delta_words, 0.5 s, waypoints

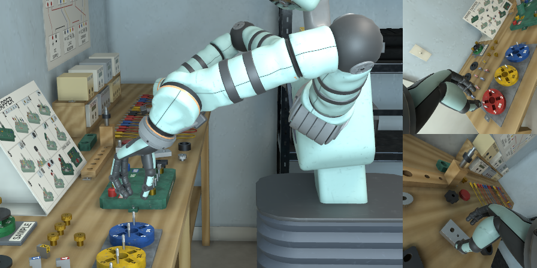R -151 563 2060, 0 100 0, -34 0 94, 47, tips 13 9 104, 20 69 106, 5 70 105. L -122 400 1116, 0 100 0, 91 0 -40, 19, tips 13 -23 105, 20 -55 105, 5 -55 105. Base. Camera 617, 0 26 97, 100 1 0

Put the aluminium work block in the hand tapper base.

R right 4 down 40 tipaway 0 open 1t500500500i500500500m500500500 L right 0 tipaway 0 open 1t500500500m500499500 B500500500
